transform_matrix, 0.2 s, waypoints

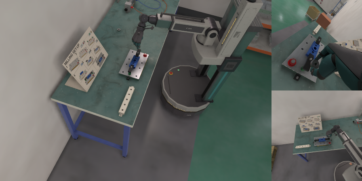R 648 128 120, 0 -1 -100, 38 92 -1, 10, tips 15 24 122, 15 65 123, 7 33 70, -8 28 65, -16 31 57. Base. Camera 788 1432 1415, -7 -55 -83, -100 2 7
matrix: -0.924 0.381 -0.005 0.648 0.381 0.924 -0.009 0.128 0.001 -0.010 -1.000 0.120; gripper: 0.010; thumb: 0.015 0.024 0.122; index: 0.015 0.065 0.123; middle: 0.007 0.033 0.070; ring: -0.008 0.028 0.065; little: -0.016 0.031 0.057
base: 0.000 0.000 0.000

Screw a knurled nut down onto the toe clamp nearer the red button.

matrix: -0.937 0.349 -0.005 0.649 0.349 0.937 0.003 0.155 0.006 0.001 -1.000 0.109; gripper: 0.000; thumb: 0.017 0.041 0.118; index: 0.018 0.048 0.118; ring: -0.008 0.028 0.063; little: -0.016 0.031 0.058
